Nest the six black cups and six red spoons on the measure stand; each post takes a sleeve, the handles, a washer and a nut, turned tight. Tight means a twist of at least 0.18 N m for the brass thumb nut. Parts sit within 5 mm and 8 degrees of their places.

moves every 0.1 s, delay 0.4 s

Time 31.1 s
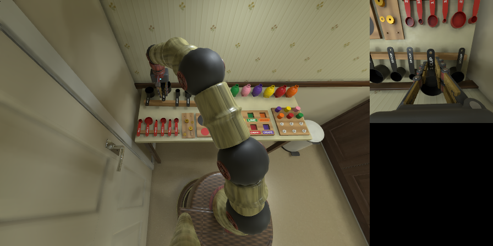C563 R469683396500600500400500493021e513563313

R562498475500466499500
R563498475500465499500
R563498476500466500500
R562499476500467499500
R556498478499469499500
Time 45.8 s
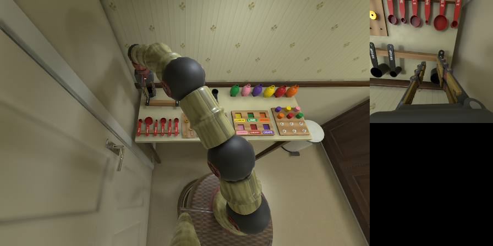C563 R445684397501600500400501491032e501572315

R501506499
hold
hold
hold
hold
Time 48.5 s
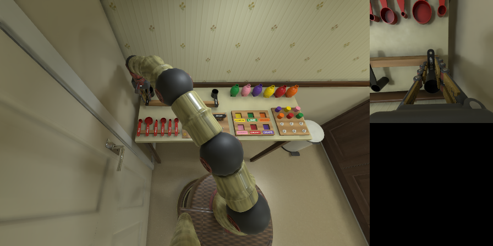C563 R438699399500600500400500503020e494585320

R549474485500481500500
R563488482500476500500
R566494481499474500500
R566498480499474499500
R565499480499474499500
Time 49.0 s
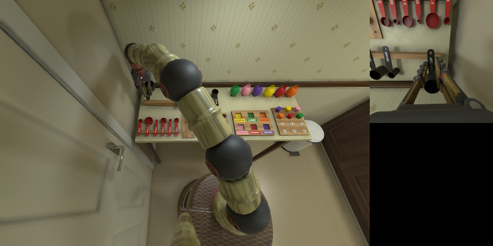C563 R446682396500600500400500492020e499573316

R565499480500474499500
R566498480500473499500
R567498480500473499500
R566498481499474499500
R566498481499474499500
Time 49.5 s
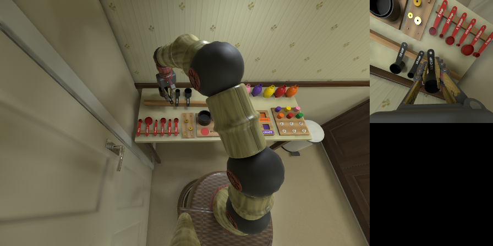C563 R479680387499600500415499448020e517556306

R565499481500474500500
R565499480500474500500
R564498481500474499500
R559498483500477499500
R551498485500480499500
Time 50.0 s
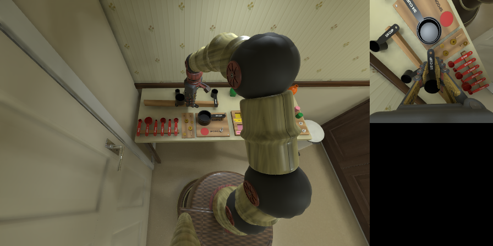C563 R514680377499600500449500414020e533547298

R541499488500483499500
R532500491500487499500
R522502494499492499500
R514503496500495499500
R507502498
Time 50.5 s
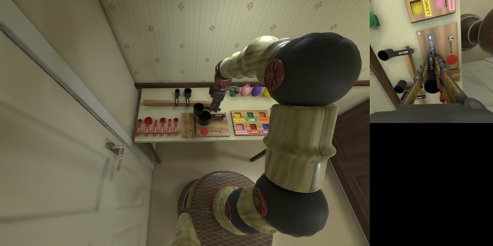C563 R541680369499600501485500401020e546542290

R503500498500499500500
hold
hold
R500503500
R500508499
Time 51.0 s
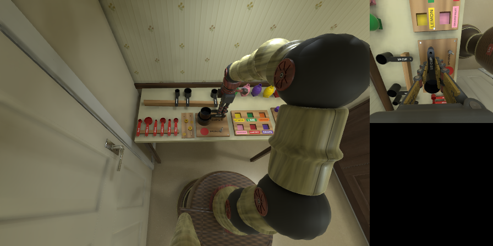C563 R551682366500600500500500400020e549542289

R500512499
R500513499
R500516499
R501518498
R501516498
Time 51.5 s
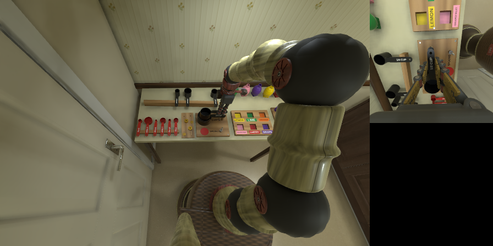C563 R551684366500600500500500400020e550543290

R501511499
R501504499
R501500498500500500512
hold
hold
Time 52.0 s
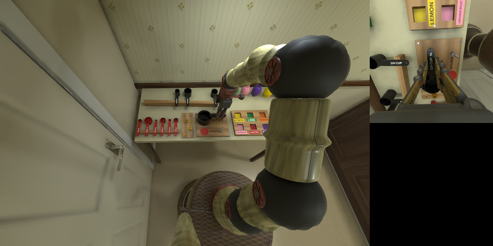C563 R551694366500600500500500400020e550546296

hold
hold
hold
hold
hold
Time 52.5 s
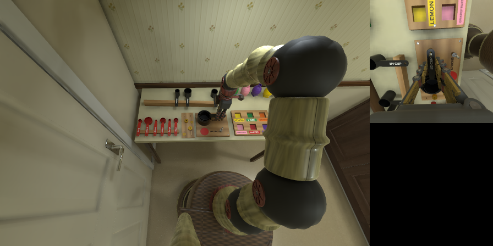C563 R551694366500600500500500400027e550547297

R501490499
R500480500501501500500
R493471505501508500500
R484470510500516500500
R476479516500524500500
R470492520500529500500
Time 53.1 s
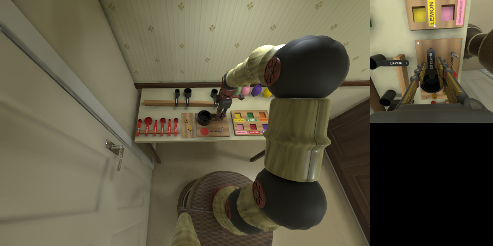C563 R551692366500600500500500400032e550547296

R468499522500532500500
R468499522500532500500
R468498521500532500500
R468498520501533501500
R468498520501533501500
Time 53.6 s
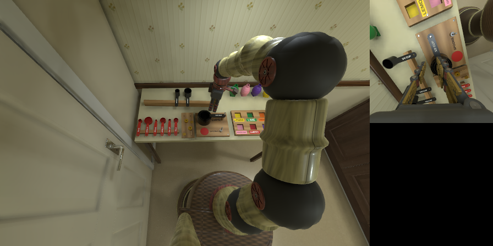C563 R541683373500600500468500405032e545544295

R468498521501532500500
R468499521500532500500
R468500521501532500500
R470505520501531501500
R473510518501528501500
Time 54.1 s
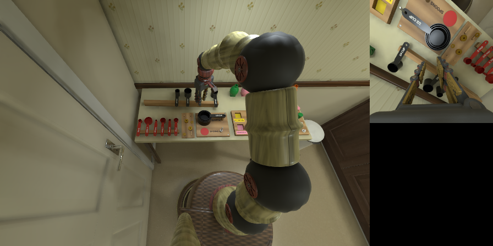C563 R522683385500600500417500444032e538549302

R481517512501520501500
R490521506501512500500
R497518501
R500512499
R501504499500500501500
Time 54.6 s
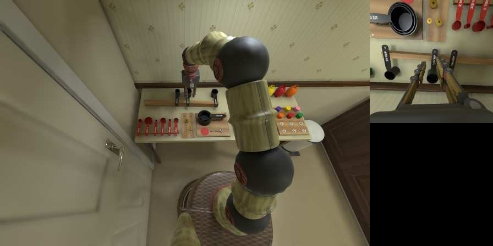C563 R506686396500600500400500495032e530557311

R501501498
Re498500506
hold
hold
hold
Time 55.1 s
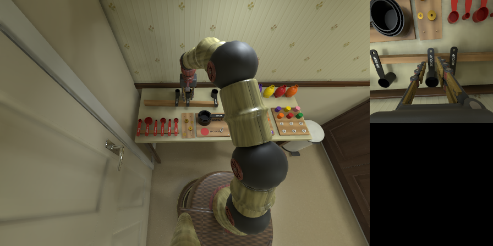C563 R505694397500600500400500502032e528562316

R501505499
R501512498
R501514498500501500500
R501509498
R501503498
hold
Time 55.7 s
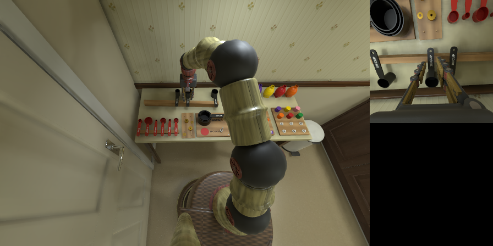C563 R504695397500600500400500502032e527562317

hold
R501499499501500500481
hold
hold
hold
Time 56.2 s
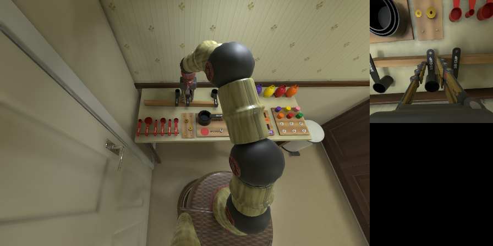C563 R505699397500600500400500503032e527564318

hold
hold
hold
hold
R501498499500500500490
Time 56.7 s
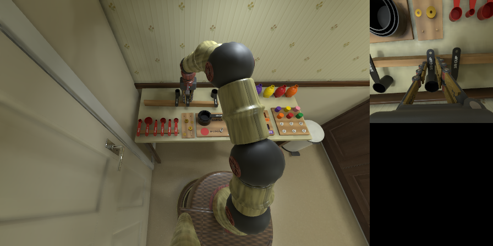C563 R505700397500600500400500503022e527564318

hold
hold
hold
hold
hold
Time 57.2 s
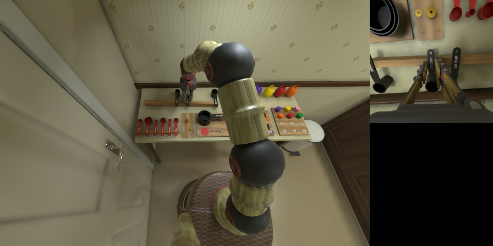C563 R505700397500600500400500503020e527564318

R501489498
R501478498
R501463499
R503455497500497500500
R513457492500488500500
R524469484499478500500
